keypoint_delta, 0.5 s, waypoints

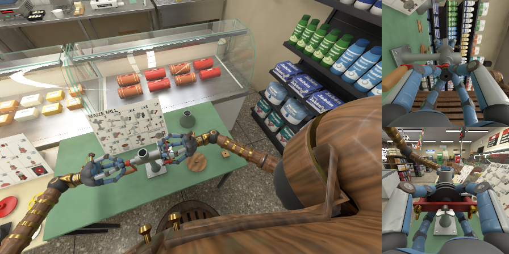R -139 711 327, -94 0 -33, -24 70 67, 72, tips 0 -45 178, 46 -1 178, 0 47 178, -45 0 178. L -347 712 255, 94 0 33, -23 -72 65, 25, tips 0 23 177, 19 -8 176, -11 -22 177, -24 8 178. Base. Camera 900, 0 82 57, 100 0 0

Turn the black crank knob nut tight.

R499500500497511509504489489t498521492i474500490m504473490r527498489 L499499499508504479493496522t501477486i471509480m512535476r539491473 B500500500
